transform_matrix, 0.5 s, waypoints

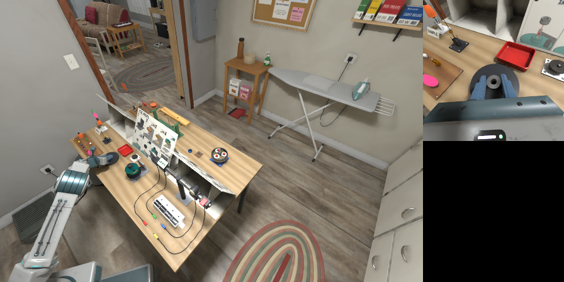R 803 -101 866, 74 -29 -60, -37 -93 -1, 31. Base. Camera -126 -601 1811, 67 -17 -72, -26 -97 -1
matrix: 0.556 -0.370 0.744 0.803 -0.230 -0.929 -0.290 -0.101 0.799 -0.010 -0.602 0.866; gripper: 0.031
base: 0.000 0.000 0.000

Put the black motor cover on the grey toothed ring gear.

matrix: 0.538 -0.425 0.728 0.683 -0.257 -0.905 -0.338 -0.114 0.803 -0.006 -0.596 1.021; gripper: 0.000
